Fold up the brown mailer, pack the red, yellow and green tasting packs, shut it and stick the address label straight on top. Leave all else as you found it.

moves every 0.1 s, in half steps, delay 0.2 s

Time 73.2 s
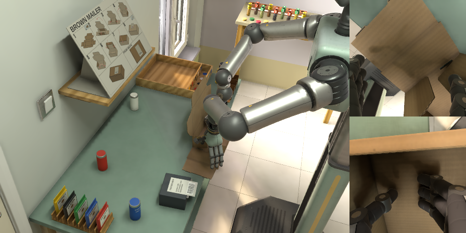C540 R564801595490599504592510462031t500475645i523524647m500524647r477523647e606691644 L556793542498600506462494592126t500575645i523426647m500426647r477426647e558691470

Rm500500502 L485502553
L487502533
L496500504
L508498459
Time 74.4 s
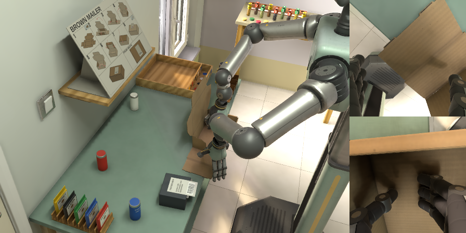C540 R564801595491599504592510462031t500475645i523523647m500524647r477523647e606691644 L559797523492598519463480590126t500576645i523426647m500426647r477426647e567690449

Ri500506502 L543536448532488517500
L541536454534486518500
Rr500509502 L539540454532486517500
L536558459528488517500e524534496
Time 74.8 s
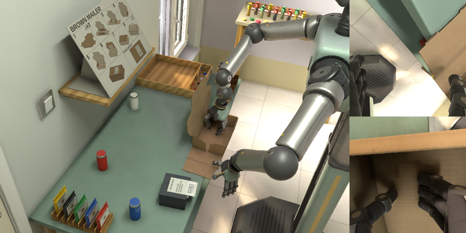C540 R565801594490599504592510462031t500475645i523523647m500524647r477523647e606691644 L569804510479589540459455580126t500576645i523426647m500426647r477426647e586688427

L525576468523490514500
L501578492513494509500
L479570512
L455542528
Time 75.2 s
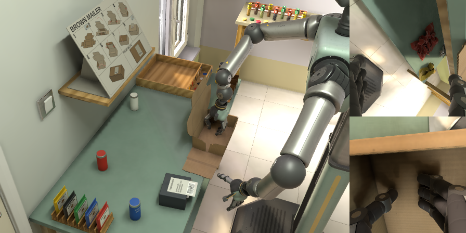C540 R564801594490599504592510462031t500475645i523523647m500524647r477523647e606692644 L574817502467578554459437566126t500576645i523426647m500426647r477426647e593694425

L445508529
L462466520
L491436511
L503422510
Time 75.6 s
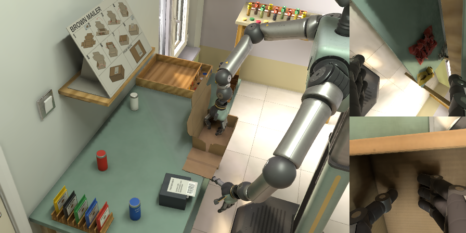C540 R564801595491599504592510462031t500475645i523524647m500524647r477524647e606691644 L565823507465577554459436565126t500576645i523426647m500426647r477426647e590703432

L504424517
L506426525
L507428533t500500499
L512436541
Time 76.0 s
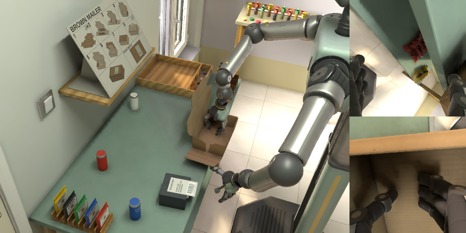C540 R564801595490599504592510462031t500475645i523524647m500524647r477524647e606691644 L565807510466577554459436565126t500575645i523426647m500426647r477426647e591693426

L513444546t500501499
L511466529
Lt500503499
hold
